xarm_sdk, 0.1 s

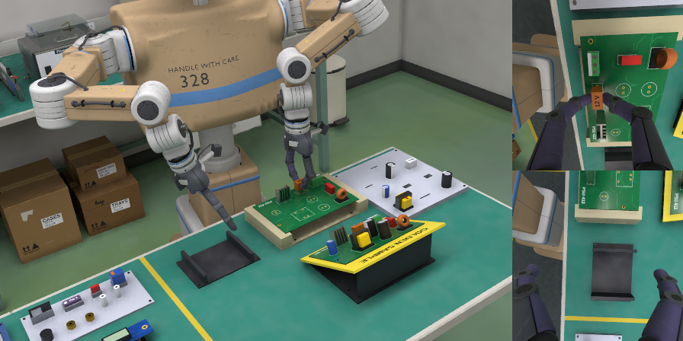R 393 -139 112, -8 33 -94, 98 19 -2, 126, tips 0 -91 135, 0 90 136. L 317 113 66, 0 0 -100, 98 19 0, 10, tips 0 13 145, 0 -14 146. Base. Camera 1539 -429 898, -81 28 -51, 38 92 -8
right.set_servo_cartesian([392.9, -138.9, 112.4, -179.1, -19.6, 100.4])
right.set_gripper_position(850)
right.move_thumb(0.0, -91.1, 135.3)
right.move_index(0.0, 90.3, 136.0)
left.set_servo_cartesian([317.5, 113.0, 66.0, -179.9, 0.2, 100.8])
left.set_gripper_position(68)
left.move_thumb(0.0, 13.0, 145.4)
left.move_index(0.0, -13.6, 145.9)
base.move(0.0, 0.0, 0.0)

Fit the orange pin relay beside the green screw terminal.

right.set_servo_cartesian([392.9, -138.9, 112.3, -179.1, -19.5, 100.4])
right.move_thumb(0.0, -91.1, 134.7)
right.move_index(0.0, 91.0, 135.5)
left.set_servo_cartesian([317.5, 113.2, 65.8, -179.9, -0.1, 100.8])
left.set_gripper_position(0)
left.move_thumb(0.0, -2.5, 138.6)
left.move_index(0.0, 8.8, 134.9)
base.move(0.1, -0.1, 0.0)
